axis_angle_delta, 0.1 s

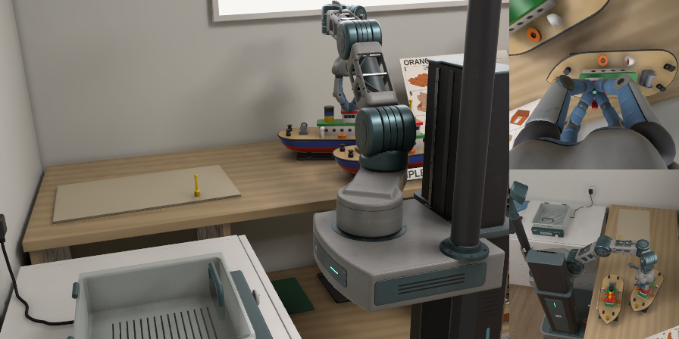R -141 -569 169, 0 0 -100, 35 -94 0, 8, tips 0 -13 157, 14 0 157, 0 14 157, -13 0 157. Base. Camera 548 1013 557, -22 -92 -32, -97 25 -4

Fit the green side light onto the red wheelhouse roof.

position: 0.1 0.0 -0.3; rotation: 0.69 -0.17 0.70 0.1; gripper: 0.0; thumb: 0.0 0.6 -0.3; index: -1.1 0.1 -0.6; middle: 0.1 -1.1 -0.6; ring: 1.1 0.1 -0.6
base: 0.0 0.0 0.0
